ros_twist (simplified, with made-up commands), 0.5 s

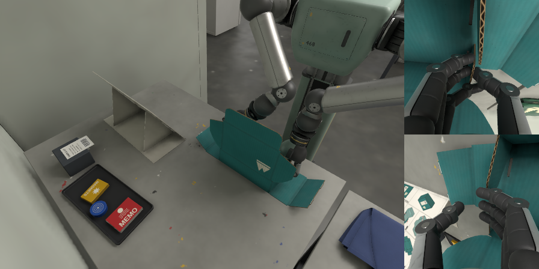R 514 -161 895, 10 -55 -83, 1 83 -55, 22, tips 0 -21 145, 23 16 145, 0 19 146, -23 19 147. L 542 109 859, 39 0 -92, -2 100 -1, 0, tips 0 7 143, 23 -4 147, 0 -7 147, -23 15 136. Base. Camera 1096 234 1583, -52 -48 -71, -66 75 -3

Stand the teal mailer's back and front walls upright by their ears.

right_twist: {linear: {x: 0.019, y: -0.002, z: -0.019}, angular: {x: 0.00, y: 0.14, z: -0.10}}
right_gripper: {position: 0.022}
right_thumb: {thumb_x: 0.000, thumb_y: 0.000, thumb_z: 0.000}
right_index: {index_x: 0.000, index_y: 0.007, index_z: 0.003}
right_middle: {middle_x: 0.000, middle_y: 0.000, middle_z: 0.000}
right_ring: {ring_x: 0.000, ring_y: 0.002, ring_z: 0.001}
left_twist: {linear: {x: 0.000, y: 0.000, z: 0.000}, angular: {x: 0.00, y: 0.00, z: 0.00}}
left_gripper: {position: 0.000}
left_thumb: {thumb_x: 0.000, thumb_y: 0.000, thumb_z: 0.000}
left_index: {index_x: 0.000, index_y: 0.000, index_z: 0.000}
left_middle: {middle_x: 0.000, middle_y: 0.000, middle_z: 0.000}
left_ring: {ring_x: 0.000, ring_y: 0.000, ring_z: 0.000}
cmd_vel: {linear: {x: 0.000, y: 0.000}, angular: {z: 0.000}}
